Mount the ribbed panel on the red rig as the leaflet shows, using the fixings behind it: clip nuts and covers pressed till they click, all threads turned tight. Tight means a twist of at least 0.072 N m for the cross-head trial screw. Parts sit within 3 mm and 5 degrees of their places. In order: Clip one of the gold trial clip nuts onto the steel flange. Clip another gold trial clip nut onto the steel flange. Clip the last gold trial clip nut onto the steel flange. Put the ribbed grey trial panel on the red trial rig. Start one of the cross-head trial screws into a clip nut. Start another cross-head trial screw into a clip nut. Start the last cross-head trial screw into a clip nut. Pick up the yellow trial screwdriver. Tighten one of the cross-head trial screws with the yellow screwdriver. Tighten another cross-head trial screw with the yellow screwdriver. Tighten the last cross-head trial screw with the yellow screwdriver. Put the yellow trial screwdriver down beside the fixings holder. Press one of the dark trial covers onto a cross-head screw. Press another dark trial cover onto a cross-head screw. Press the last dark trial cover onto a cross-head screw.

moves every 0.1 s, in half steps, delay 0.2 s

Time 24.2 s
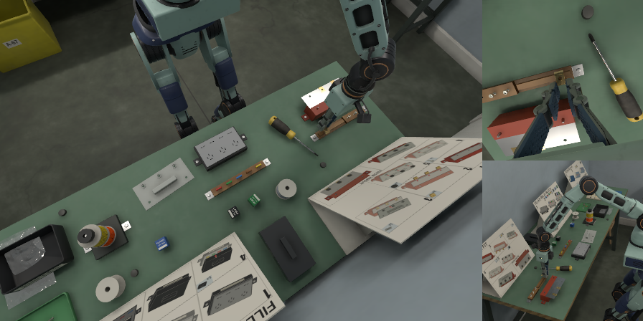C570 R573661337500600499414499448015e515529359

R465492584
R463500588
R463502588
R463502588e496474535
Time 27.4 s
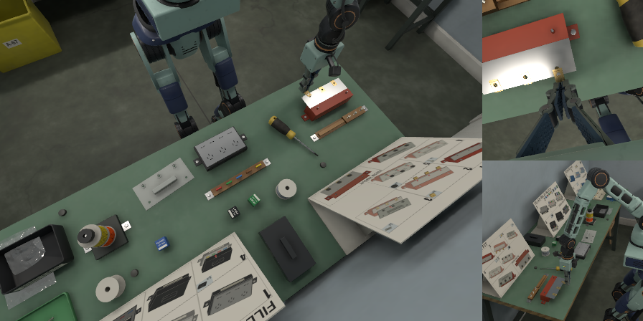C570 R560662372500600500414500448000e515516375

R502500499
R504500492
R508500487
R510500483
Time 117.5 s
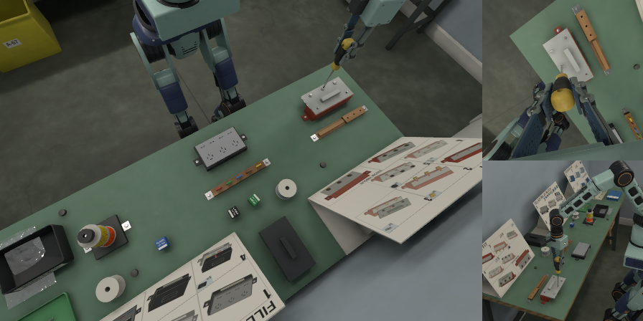C570 R575622370499600500513500401030e512503408

R502506506500610500500e515512536
R504506505500610500500
R504504505500610500500
R505504504500612500500e518518537
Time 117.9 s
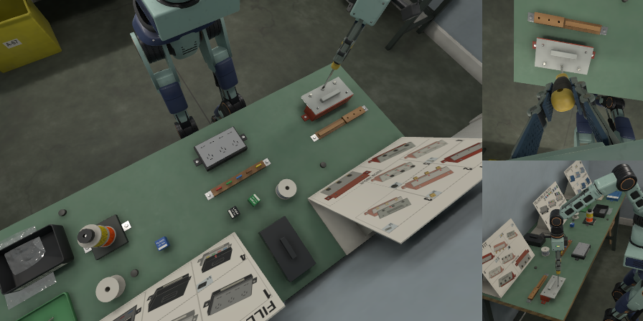C570 R575622372499600500435499424030e515505415

R505504504500610500500
R505506504500610500500
R506506501500612500500e519526538
R504506499500612500500
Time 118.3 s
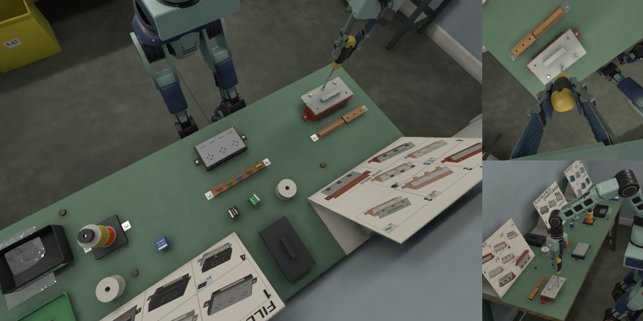C570 R576622372499600500400499496030e519508422

R504506499498612501500
R504506499498612501500
R503506498498612501500e521534534
R502506496500612500500
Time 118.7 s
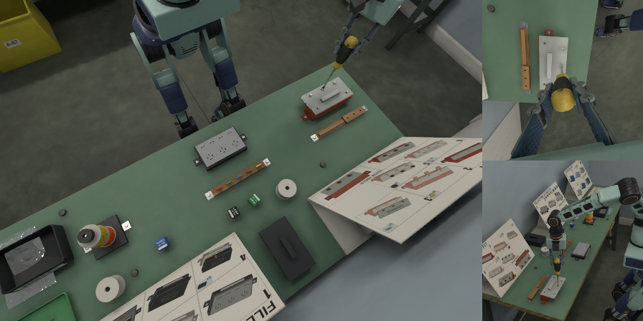C570 R577622372500600500431500572030e523513429

R500506497500610500500
R500506497498612501500e522538529
R500506497500612503500
R498506497500604500500
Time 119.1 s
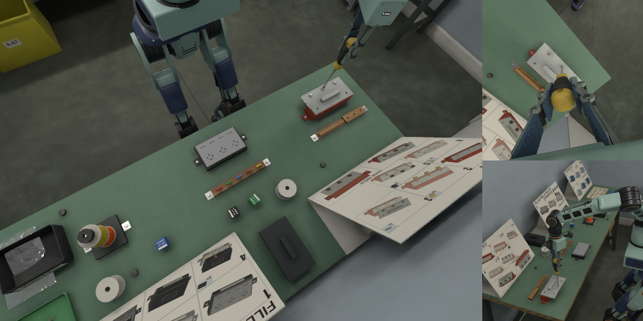C570 R577622371500600500496500600030e526520435

R499506498500566500500e512526516
hold
hold
hold
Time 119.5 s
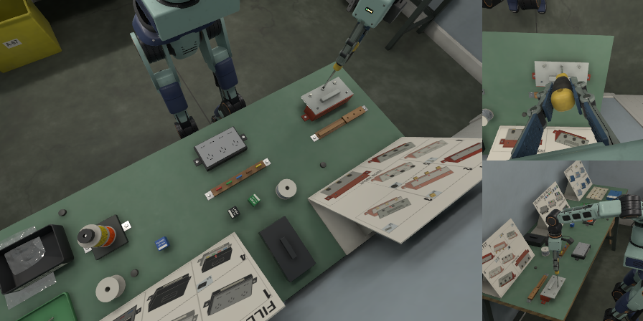C570 R577622370500600500569500572030e530526439

R498496501500496500500
R500490503500484500500
R501490504500448500500
R501496504500412500500
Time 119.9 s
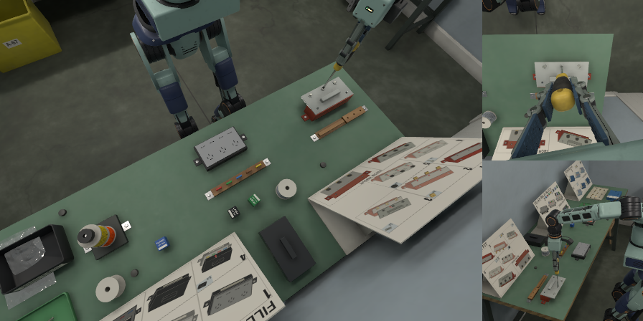C570 R577622370500600499569501572030e530526440

R501498504500394500500e484470479
R500498507500392500500
R498498507500392500500
R496500505500394500500
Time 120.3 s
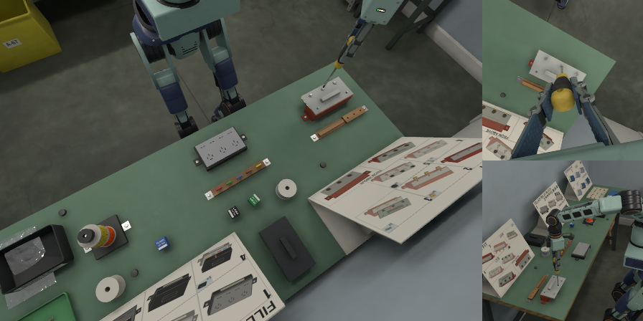C570 R577620371500600499518501598030e527521437

R496500505500392500500e484472475
R495498504500390500500
R495498504500392500500
R494500499500392500500
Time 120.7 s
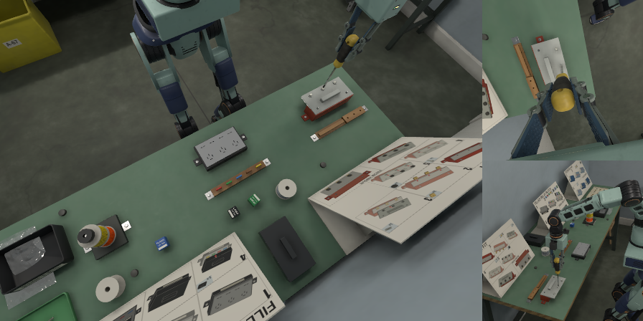C570 R577620372500600499440500580030e522514431

R494500499500392500500e484480469
R494498499501390502500
R494498499500390500500
R495500496500392500500
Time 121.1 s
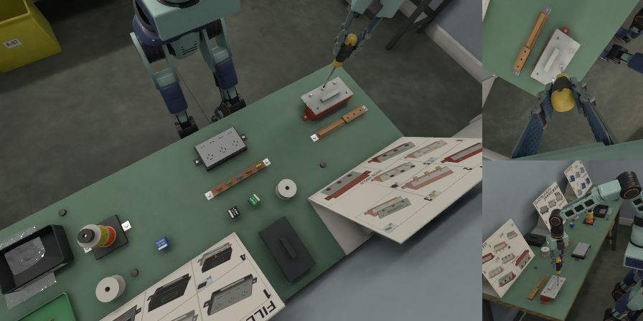C570 R576620372500600499401500511030e518508424

R495500496500392500500
R496500495500392500500e488490471
R498498494500392500500
R499500496498390501500
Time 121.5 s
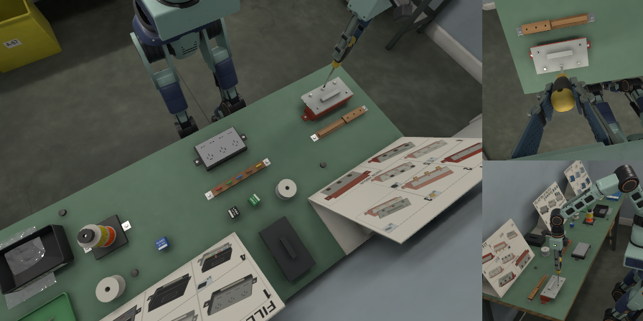C570 R575620372500600500426500433030e514504416

R501498494500390500500
R502500496501392502500
R502500493500390500500e495498474
R504500495500392500500
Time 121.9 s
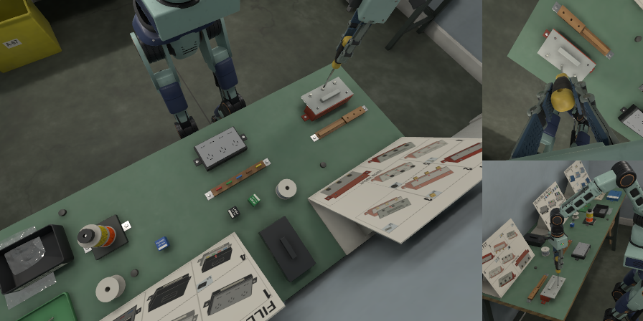C570 R575620371500600500499499400030e512502410

R505498496500392500500
R506498498500392500500
R506500498500390500500
R506500501500392500500
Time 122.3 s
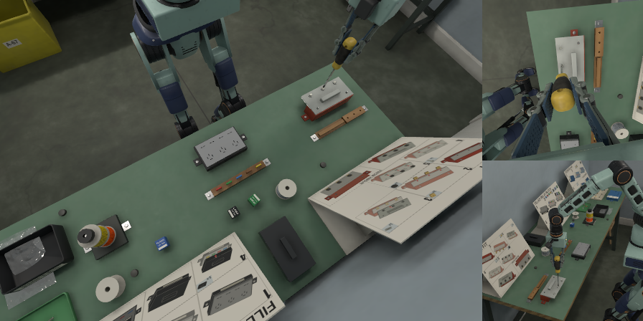C570 R575620370499600500573500432030e511502404

R506500501500390500500e494500479
R506500501500392500500
R505500504500392500500
R505498504500398500500
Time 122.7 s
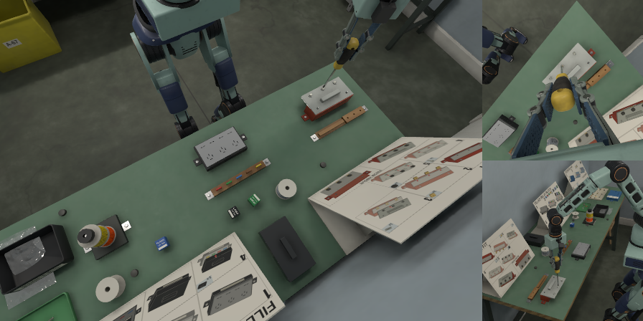C570 R576621370499600500600501498030e509502398

R502498503502436499500
R501500502502480499500
hold
R500500500500500500500
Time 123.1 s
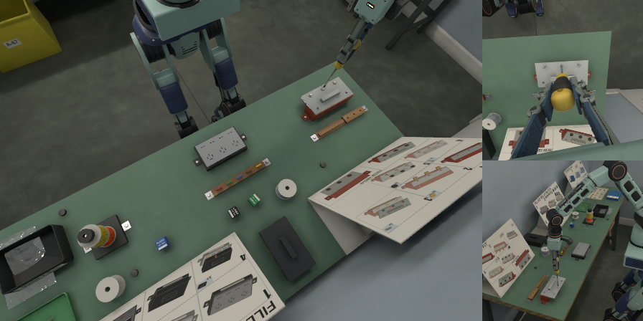C570 R578620370500600499572501570030e508502393

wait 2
R499502498
R498506497500498500500
R498510497
R499510498500508500500
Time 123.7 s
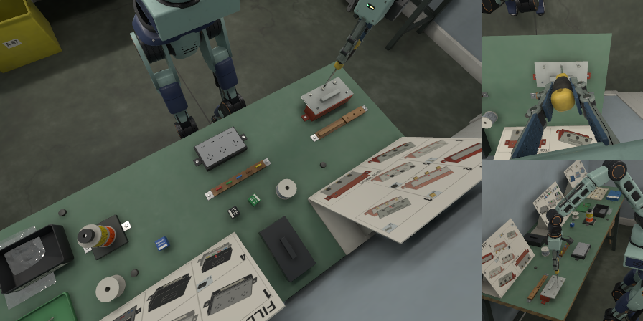C570 R578621370500600500571500571030e508502393

R497506500500544500500
R496506498498582501500e512502526
R496506498498602501500
R494506499500606500500
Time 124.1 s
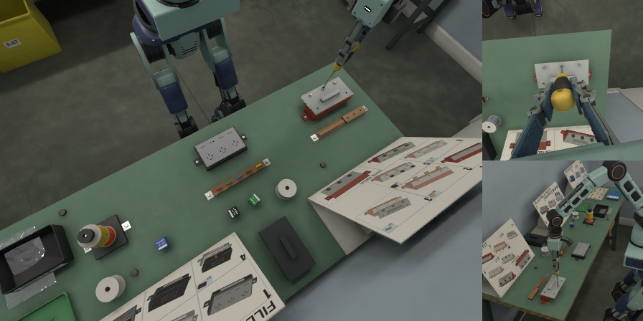C570 R577622370500600500575500566030e508502393

R493506498500608500500
R494506499500606500500e511502532
R496506501498606501500
R495506504498606501500
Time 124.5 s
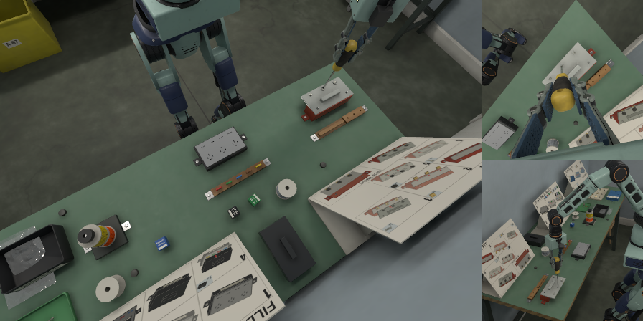C570 R576622369500600500599500487030e510502398

R495506504498606501500
R495506504500606500500
R496506505500606500500e511506534
R499506506498606501500
